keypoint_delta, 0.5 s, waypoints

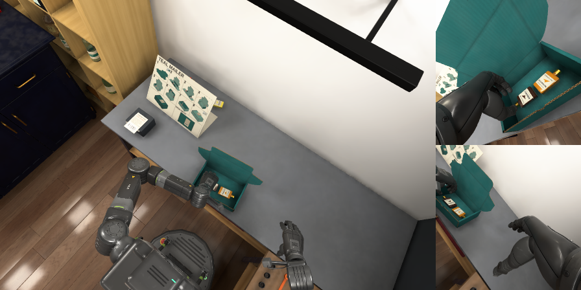R 336 1041 58, 2 99 10, 22 -10 97, 96, tips 15 -12 123, 21 104 125, 4 106 125, -13 107 122, -28 104 103. L 63 1259 328, -8 99 13, -53 7 -85, 31, tips 15 -23 124, 21 -69 125, 4 -70 125, -13 -70 122, -27 -73 109. Base. Camera 1374, 8 91 40, 100 -8 0

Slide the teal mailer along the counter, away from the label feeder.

R498499499502501501501501501t500500500i500502500m500500500r500500500l500501500 L466516449546504512548493498t499499500i499501500m500501500r500500500l500501500 B500500500
